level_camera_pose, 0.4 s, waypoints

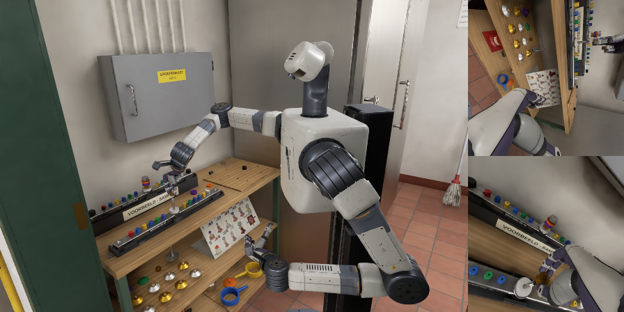R -285 534 1063, 0 100 1, -63 0 78, 16, tips 15 31 124, 24 63 125, 6 62 125, -10 43 56, -22 41 51. L 62 609 859, 23 -26 94, 67 -66 -34, 96, tips 15 12 123, 21 -106 124, 4 -106 125, -13 -107 122, -28 -104 102. Base. Camera 662, -2 34 94, 100 4 0
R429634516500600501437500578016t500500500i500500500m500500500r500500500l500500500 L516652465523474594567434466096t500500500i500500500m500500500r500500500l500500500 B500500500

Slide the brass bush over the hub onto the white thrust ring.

R428633514500600500437500578001t502513496i498492497m499495498r500500501l501499501 L516652465523474594566434466096
